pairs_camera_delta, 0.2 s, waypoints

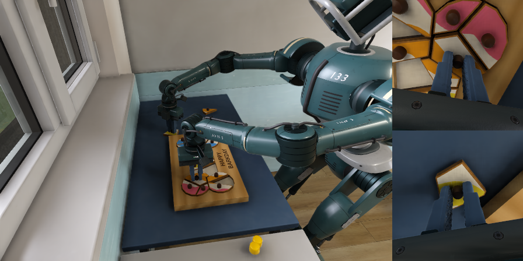R -112 -3 1163, 3 84 54, 85 27 -46, 15. L 1 160 864, 4 84 55, -99 11 -8, 14. Base. Camera 656, -4 -84 -55

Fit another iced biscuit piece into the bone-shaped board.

R: position x=+0 y=+1 z=+1 grip=-4 | L: position x=+0 y=+3 z=+2 grip=+15 | base forward=+0 left=+0 turn_left=+0.0
